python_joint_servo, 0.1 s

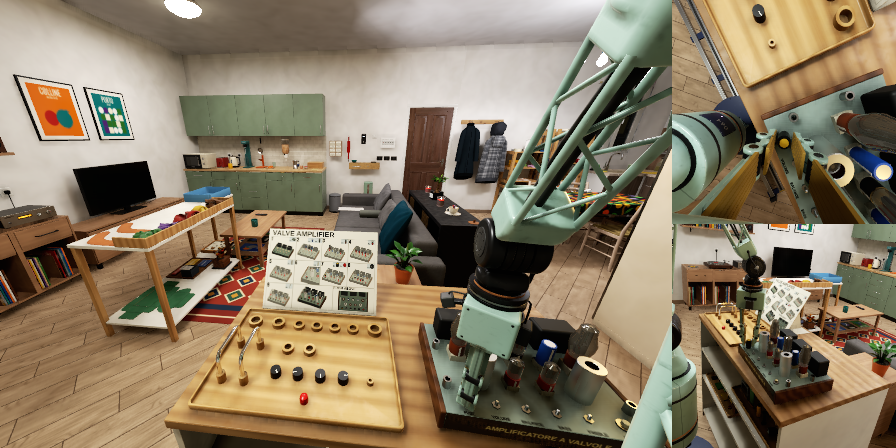R joints 32 2 146 0 32 -68, 330 -190 981, 0 0 -100, 57 -82 0, 32. Torso joints 15. Base. Head -17 20. Camera 69 184 1485, 90 -27 -34, -29 -96 0
arm.servo_j([0.567, 0.029, 2.544, 0.004, 0.567, -1.183])
arm.gripper.move(0.032)
torso.move(0.015)
base.move(0.000, 0.000, 0.000)
head.move(-0.290, 0.350)

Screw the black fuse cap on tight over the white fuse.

arm.servo_j([0.567, 0.028, 2.544, 0.005, 0.568, -1.541])
